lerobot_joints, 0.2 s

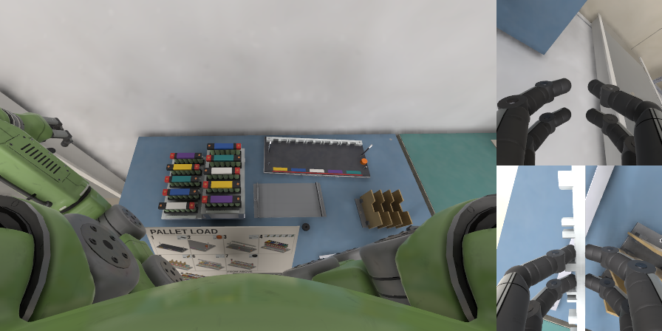R joints 75 -30 65 70 130 134 27, 171 -532 110, -1 0 -100, 88 48 -1, 4, tips 18 -9 146, 18 11 145, -18 11 145, -18 -9 146. L joints 47 -13 75 84 115 159 17, 399 518 383, 38 32 -87, -65 76 0, 17, tips 18 16 146, 18 -17 147, -18 -17 146, -18 16 146. Torso joints 841. Base. Head 0 62. Camera 96 0 818, 47 0 -88, 0 -100 0
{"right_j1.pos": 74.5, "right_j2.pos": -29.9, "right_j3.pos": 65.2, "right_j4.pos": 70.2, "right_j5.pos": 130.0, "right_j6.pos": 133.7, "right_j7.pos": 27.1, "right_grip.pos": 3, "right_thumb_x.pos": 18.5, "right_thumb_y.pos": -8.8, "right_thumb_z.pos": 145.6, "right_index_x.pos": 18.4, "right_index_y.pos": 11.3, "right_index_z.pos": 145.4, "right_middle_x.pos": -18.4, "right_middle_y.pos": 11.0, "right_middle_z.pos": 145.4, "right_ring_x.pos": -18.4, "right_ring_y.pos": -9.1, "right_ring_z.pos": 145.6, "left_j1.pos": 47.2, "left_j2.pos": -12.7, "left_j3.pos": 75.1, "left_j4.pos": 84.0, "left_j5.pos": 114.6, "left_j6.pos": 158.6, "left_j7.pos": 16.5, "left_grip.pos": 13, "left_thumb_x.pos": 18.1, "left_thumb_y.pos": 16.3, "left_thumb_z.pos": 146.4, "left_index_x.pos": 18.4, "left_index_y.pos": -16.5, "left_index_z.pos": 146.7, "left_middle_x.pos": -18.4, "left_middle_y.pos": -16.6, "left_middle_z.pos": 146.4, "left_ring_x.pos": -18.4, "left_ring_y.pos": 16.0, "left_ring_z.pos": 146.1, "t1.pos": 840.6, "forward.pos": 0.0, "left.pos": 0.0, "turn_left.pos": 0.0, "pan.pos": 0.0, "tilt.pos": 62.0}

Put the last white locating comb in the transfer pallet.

{"right_j1.pos": 68.9, "right_j2.pos": -25.4, "right_j3.pos": 67.9, "right_j4.pos": 64.6, "right_j5.pos": 128.8, "right_j6.pos": 136.2, "right_j7.pos": 18.1, "right_grip.pos": 0, "right_thumb_x.pos": 18.4, "right_thumb_y.pos": 19.6, "right_thumb_z.pos": 127.9, "right_index_x.pos": 18.4, "right_index_y.pos": -28.2, "right_index_z.pos": 118.6, "right_middle_x.pos": -18.4, "right_middle_y.pos": -28.2, "right_middle_z.pos": 118.6, "right_ring_x.pos": -18.4, "right_ring_y.pos": 28.9, "right_ring_z.pos": 118.6, "left_j1.pos": 47.2, "left_j2.pos": -12.7, "left_j3.pos": 75.1, "left_j4.pos": 84.0, "left_j5.pos": 114.6, "left_j6.pos": 158.6, "left_j7.pos": 16.5, "left_grip.pos": 13, "left_thumb_x.pos": 18.1, "left_thumb_y.pos": 15.8, "left_thumb_z.pos": 146.5, "left_index_x.pos": 18.4, "left_index_y.pos": -16.6, "left_index_z.pos": 146.6, "left_middle_x.pos": -18.4, "left_middle_y.pos": -16.7, "left_middle_z.pos": 146.3, "left_ring_x.pos": -18.4, "left_ring_y.pos": 16.0, "left_ring_z.pos": 146.0, "t1.pos": 840.6, "forward.pos": 0.0, "left.pos": -0.1, "turn_left.pos": 0.0, "pan.pos": 0.2, "tilt.pos": 61.9}
